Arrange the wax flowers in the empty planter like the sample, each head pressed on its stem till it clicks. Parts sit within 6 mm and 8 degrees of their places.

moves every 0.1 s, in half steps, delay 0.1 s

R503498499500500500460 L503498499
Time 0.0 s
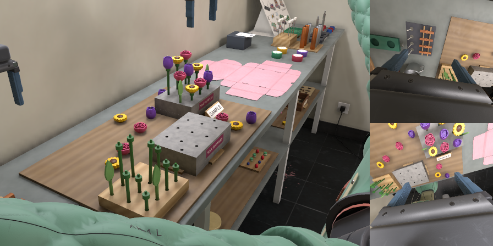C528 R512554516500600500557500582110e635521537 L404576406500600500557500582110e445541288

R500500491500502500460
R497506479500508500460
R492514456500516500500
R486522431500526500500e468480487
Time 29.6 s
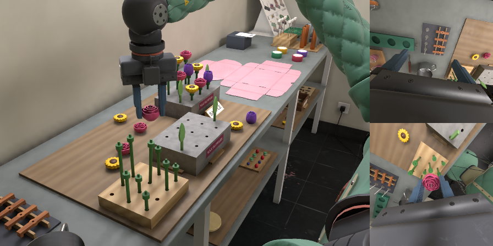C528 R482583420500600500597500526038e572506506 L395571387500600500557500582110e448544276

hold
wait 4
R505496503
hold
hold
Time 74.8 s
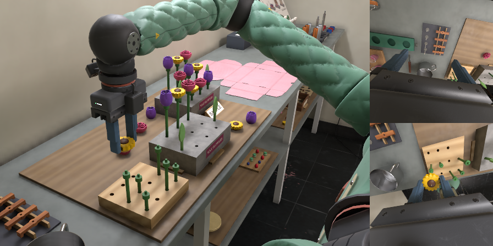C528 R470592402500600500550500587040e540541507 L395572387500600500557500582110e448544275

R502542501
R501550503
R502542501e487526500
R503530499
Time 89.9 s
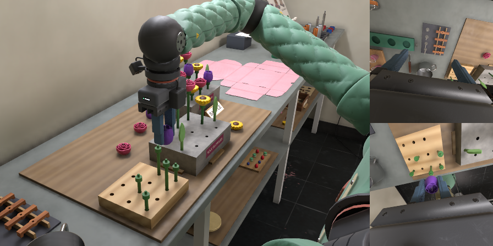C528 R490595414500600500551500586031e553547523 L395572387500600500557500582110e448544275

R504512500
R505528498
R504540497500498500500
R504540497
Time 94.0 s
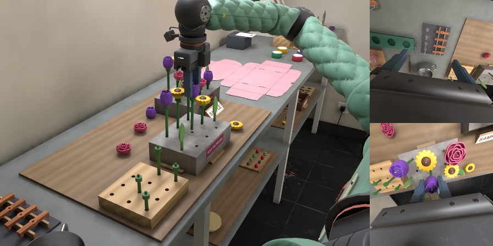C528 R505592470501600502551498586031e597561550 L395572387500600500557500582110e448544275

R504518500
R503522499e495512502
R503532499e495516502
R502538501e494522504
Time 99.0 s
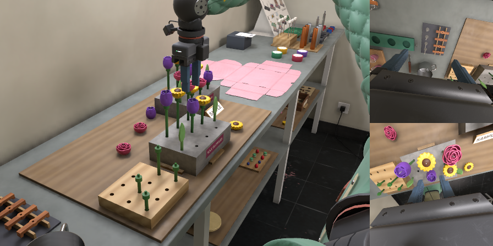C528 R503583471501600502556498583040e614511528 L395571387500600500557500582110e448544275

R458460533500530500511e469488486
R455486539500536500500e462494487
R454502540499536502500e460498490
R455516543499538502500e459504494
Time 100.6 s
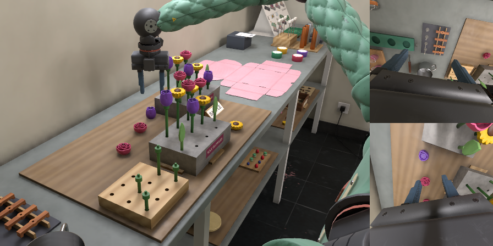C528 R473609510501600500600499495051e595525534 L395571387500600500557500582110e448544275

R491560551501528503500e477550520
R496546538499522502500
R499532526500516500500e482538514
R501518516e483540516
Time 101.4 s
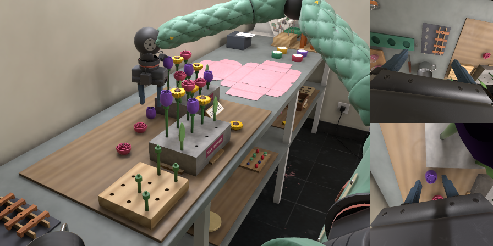C528 R471624521500600500596500474051e594540541 L395572387500600500557500582110e448544275

hold
hold
hold
R503510499
R503522499
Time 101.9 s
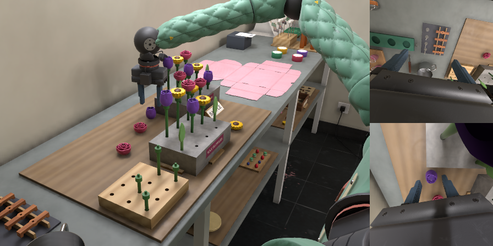C528 R471624521500600500596500474051e593540541 L395571387500600500557500582110e448544275

R503538499498500499500
R501544498
R503538499
R503522499
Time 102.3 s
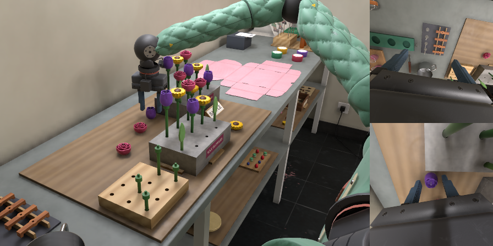C528 R471631521501600500596499474051e592544542 L395571387500600500557500582110e448544275

R503506499
hold
hold
hold
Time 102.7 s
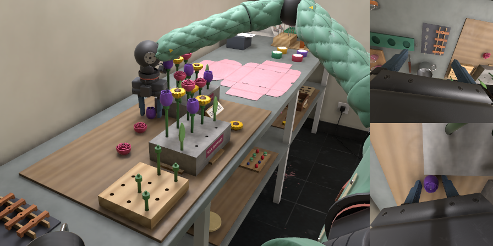C528 R471634520500600500596499474051e591545543 L395571387500600500557500582110e448544275

R504498502500500500476
hold
hold
hold
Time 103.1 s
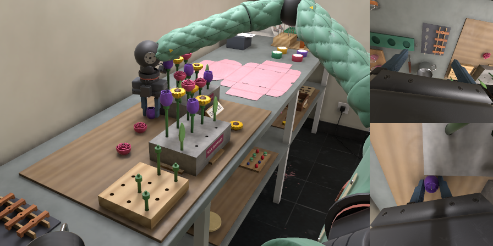C528 R471634521501600500596499474033e591545543 L395572387500600500557500582110e448544275

R503494499
R503482499499500502492
R502466496499498502500e490492493
R499446479500494500500
R492432456500488500504
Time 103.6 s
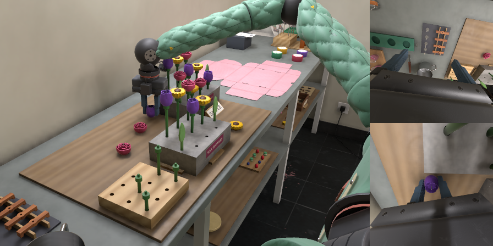C528 R471631520500600499597500474032e592544543 L395572387500600500557500582110e448544275

R487428430500482500500
R485434414500476500500e460474472
R486442403500472500500e455472470
R490452400500472500500e455478470
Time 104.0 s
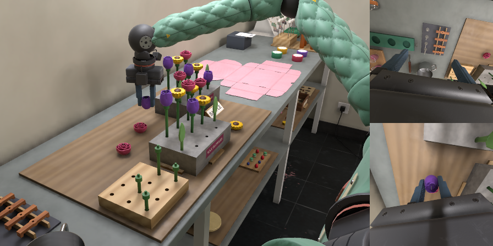C528 R468618507500600500599500486031e589537538 L395571387500600500557500582110e448544275

R490456398500472500500e452482471
R494460395500472500500e450486470
R496460392500470500500e451484468
R499466389499470502500e449488467
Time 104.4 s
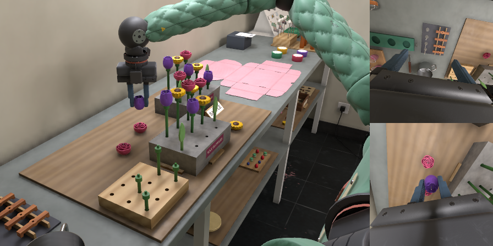C528 R466609486500600500600500506031e582531532 L395571387500600500557500582110e448544275

R501470390497470501500e451488468
R504472389498470499500e450490465
R508476389500468500500e448492465
R513478389500468500500e449492463
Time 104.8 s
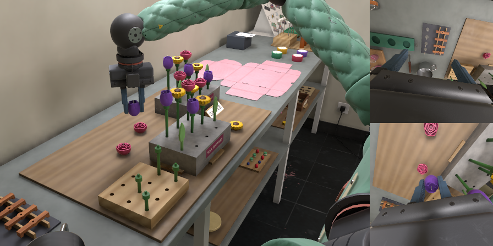C528 R465603463500600500596500528031e574526525 L395571387500600500557500582110e448544275

R516482390500470500500e451492464
R518486387500470500500e447496462
R522492389497470501500e447498462
R524498392498470499500e447500462
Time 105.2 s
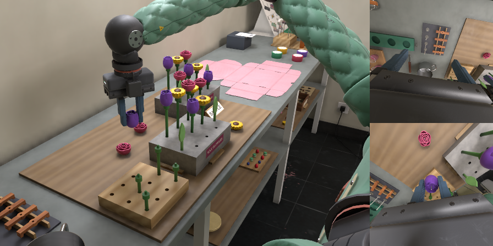C528 R468599440500600501587500549031e566523517 L395571387500600500557500582110e448544275

R525504399500472500500e449504463
R524508412500474500500e452508466
R521512432497480501500e459510474
R517510455497488501500
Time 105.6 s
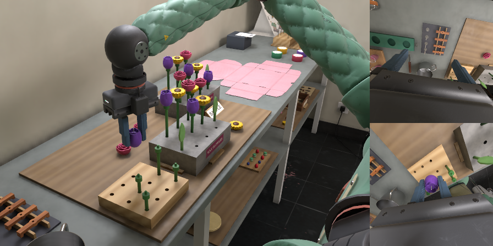C528 R473601418500600501575500566031e558521509 L395572387500600500557500582110e448544275

R513506473500492500500
R507502486
hold
R503498499
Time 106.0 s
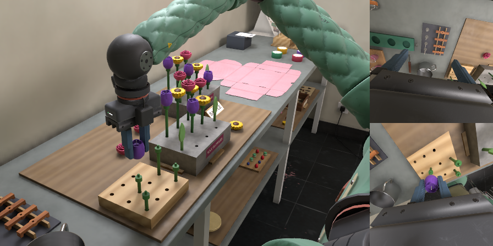C528 R475603411500600500571500571031e554521506 L395571387500600500557500582110e448544276

hold
hold
R504508500
R504522500
R503536499
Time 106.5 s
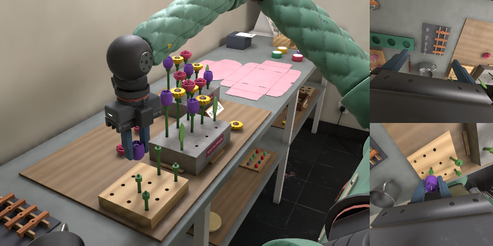C528 R475604411500600500571500571031e553522506 L395571387500600500557500582110e448544275

R503542499
R504536500497500501500
R504524500e487518500
R504516502
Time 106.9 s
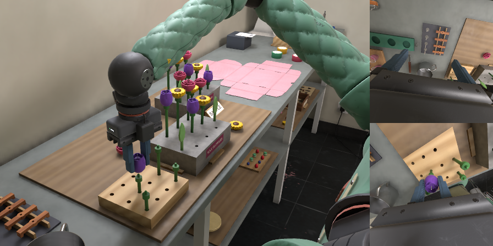C528 R475612411500600500571500571031e551525507 L394572387500600500557500582110e448544275

R503514499
R502512501
R502514501
R502514501
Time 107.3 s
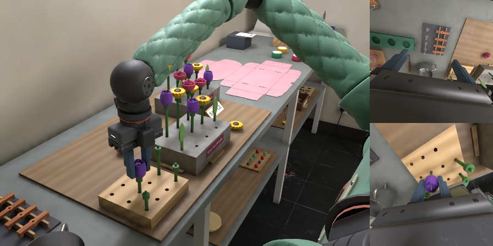C528 R475615411500600499571501571032e551526507 L395571387500600500557500582110e448544275

R504514500
R504514500
hold
R502514501501500498500
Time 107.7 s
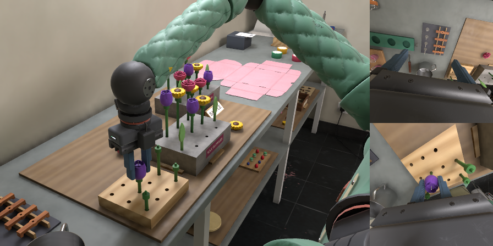C528 R475616411499600499571501571032e550526507 L395571387500600500557500582110e448544275

hold
hold
R504500500
R504482500
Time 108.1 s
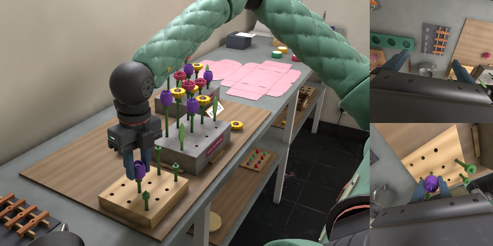C528 R475616411500600500571500571032e550527507 L395572387500600500557500582110e448544276

R504450502e508488497
R505420503e517476497
R512416503e521476499
R520430509e522484506
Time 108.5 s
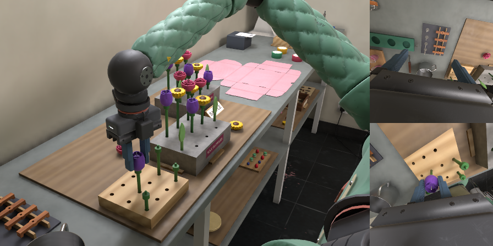C528 R475608411500600500571500570032e553523507 L394572387500600500557500582110e448544276

R543444527e539488525
R563452545e559492543
R579462562e576498556
R587470570e582506561
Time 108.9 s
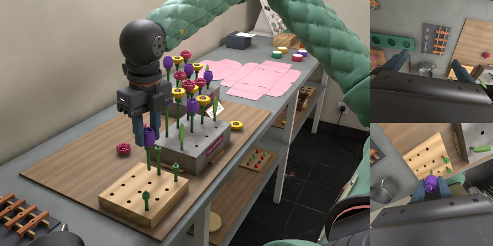C528 R484595418500600500571501571032e568518515 L395572387500600500557500582110e448544276

R584478575e586512562
R581484578e586520561
R575490584e590526562
R574492588e593532561
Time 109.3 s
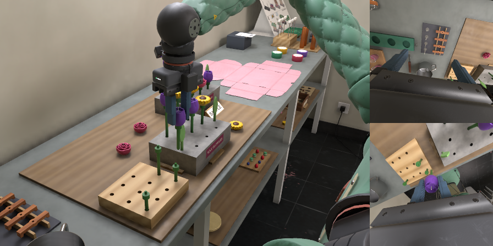C528 R499591432499600499571501571032e583519524 L395571387500600500557500582110e448544275

R569496592e594538560
R564500594e592544554
R558502598e592548550
R553506598e588550544
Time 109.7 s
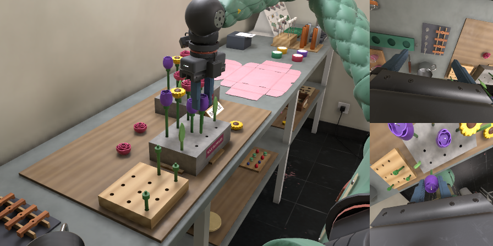C528 R514591453500600499571501571032e610528539 L395571387500600500557500582110e448544275

R545508592e577550538
R536512583e565546531
R527512566e547536522
R519510544
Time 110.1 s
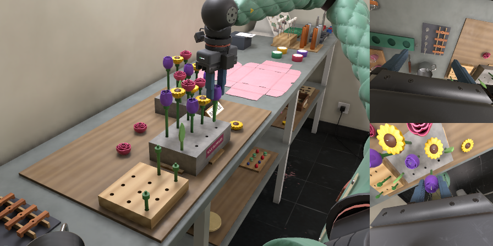C528 R522593470500600499571501571032e623536545 L395571387500600500557500582110e448544275

R510504525
R507502514
hold
hold
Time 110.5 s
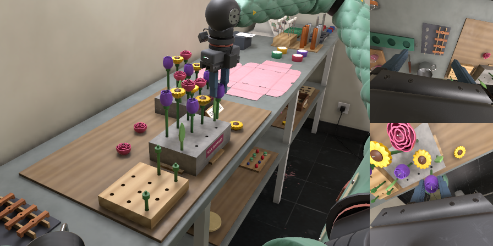C528 R524594477500600500571500571032e629539547 L395571387500600500557500582110e448544275

hold
R501508498
R500520500
R500528500
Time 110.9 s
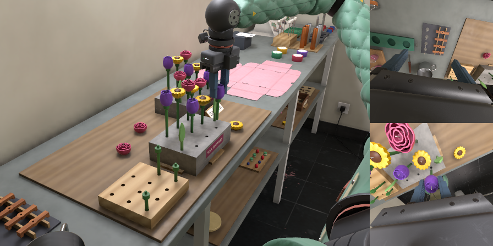C528 R524596476500600500571500571032e629540547 L395571387500600500557500582110e448544275

R500528500
R502522501
R503518499e490506502
R503518499
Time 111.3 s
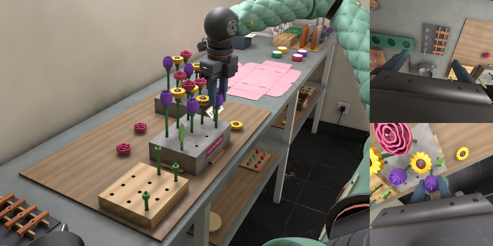C528 R523602477500600500571500570032e627542548 L395572387500600500557500582110e448544275

R504524500
R504534500
R504540500
R502532501
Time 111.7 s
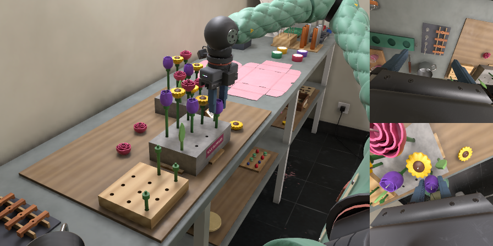C528 R524608476500600500571500571032e627544549 L395571387500600500557500582110e448544275

R502522501e489508504
hold
R504500500
hold
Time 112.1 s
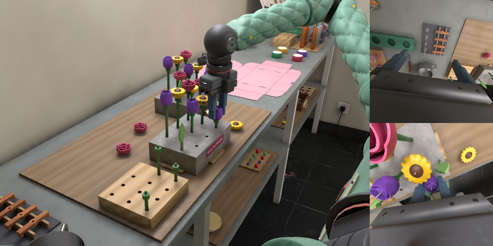C528 R524612476500600500571500571032e626545550 L395571387500600500557500582110e448544275

hold
R503500499500500500510
R503500499500500500508
hold
hold
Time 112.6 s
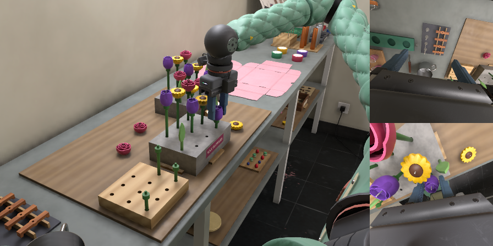C528 R524612476500600500571500571042e626546550 L395571387500600500557500582110e448544275

hold
hold
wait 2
R502482501
R504464502
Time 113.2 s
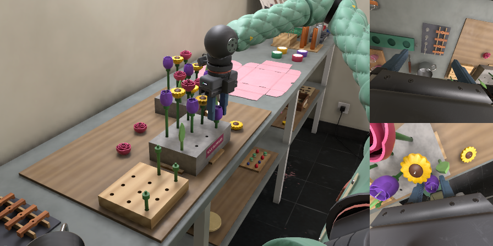C528 R524612476500600500571500571040e626546550 L395571387500600500557500582110e448544275

R506438501
R511420501500498500500e511474490
R522420504500496500500e522478491
R537440511500494500520e535494497
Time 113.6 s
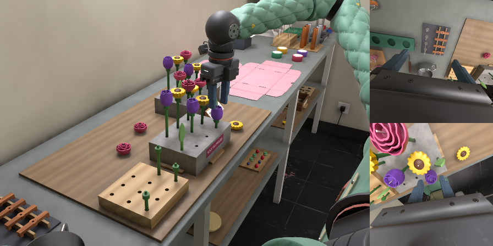C528 R525599477500600500570500571040e630541548 L395571387500600500557500582110e448544275

R552472520500490500500e549518508
R562502532500486500500e560538513
R563538545500482500500e565556517
R555562557500482500500
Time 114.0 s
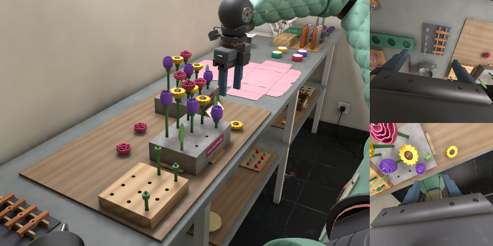C528 R534594480500600500565500576060e640544549 L395571387500600500557500582110e448544275

R541576563500482500500
R527582566500484500500
R514578560500486500500e529554509
R504570553502490501500e519540507
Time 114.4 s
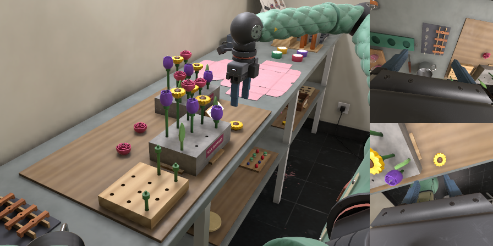C528 R542609493500600499555501583060e653559553 L395571387500600500557500582110e448544275

R500554538502494501500e508528506
R500542524501496498500
R501524512
R501510503502498501500
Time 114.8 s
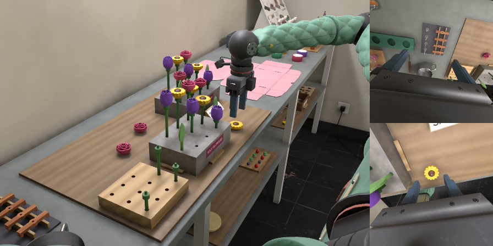C528 R542622502500600499551500586060e658566554 L395571387500600500557500582110e448544275

hold
hold
hold
hold
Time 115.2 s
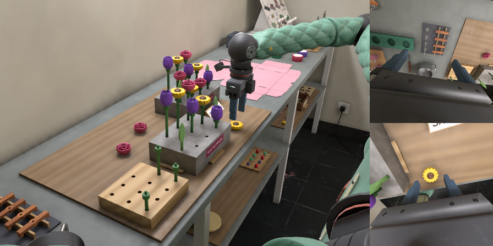C528 R542624502500600500550500587060e658567554 L395571387500600500557500582110e448544275

hold
hold
R499496497
hold
R501498498
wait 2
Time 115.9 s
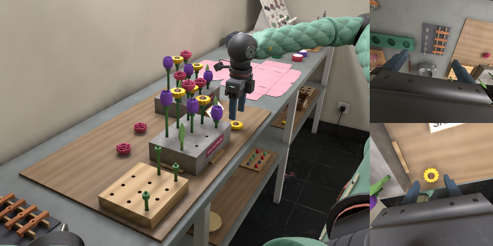C528 R542624502500600500550500587060e657567554 L395571387500600500557500582110e448544275

R501508498
R502522496
R502538496498502499500
R501544498
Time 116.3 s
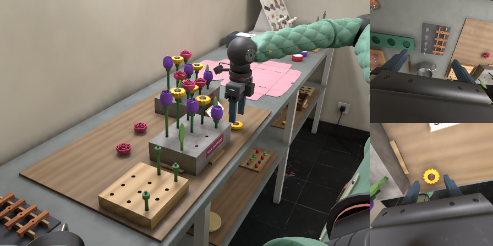C528 R542628502500600500550500586060e657568554 L395571387500600500557500582110e448544275

R501536498
R503522499e490502502
R503510499
hold
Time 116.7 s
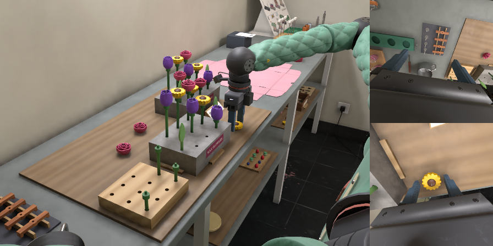C528 R542634502500600499551500586060e656570555 L395571387500600500557500582110e448544275

hold
hold
R502498501500500500476
hold
hold
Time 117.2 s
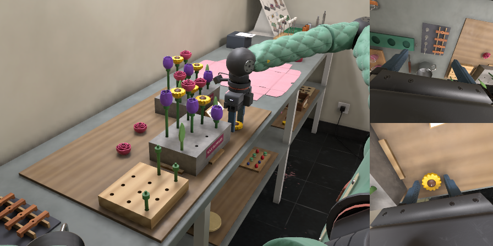C528 R542634502500600499551500586049e656570555 L395571387500600500557500582110e448544275

hold
R501496498
hold
R501490498500500500493
R503476499
